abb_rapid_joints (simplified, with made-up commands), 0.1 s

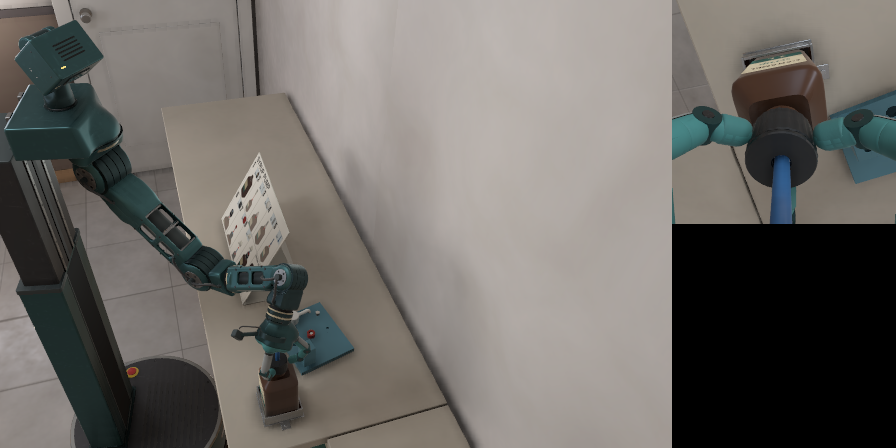R joints 34 45 72 -43 -109 -111, 472 -347 180, 0 0 -100, 51 86 0, 47, tips 0 -34 139, 27 16 136, -27 15 136. Torso joints 704. Base. Camera 463 -1207 1377, 12 75 -66, 99 -13 3
MoveAbsJ [33.7,45.0,72.4,-42.7,-108.5,-110.7], v10, fine, tool0;
g_MoveTo 47.4;
Set_thumb [0.0,-33.7,139.3];
Set_index [27.1,15.6,136.4];
Set_middle [-26.8,15.5,136.2];
Set_torso [703.6];
Set_base [0.0,0.0,0.0];

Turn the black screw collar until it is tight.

MoveAbsJ [34.9,39.5,83.6,-33.9,-98.5,-133.0], v500, fine, tool0;
g_MoveTo 48.5;
Set_thumb [0.0,-33.1,139.2];
Set_index [28.0,16.0,137.0];
Set_middle [-27.7,15.8,136.7];
Set_base [0.2,0.0,0.0];
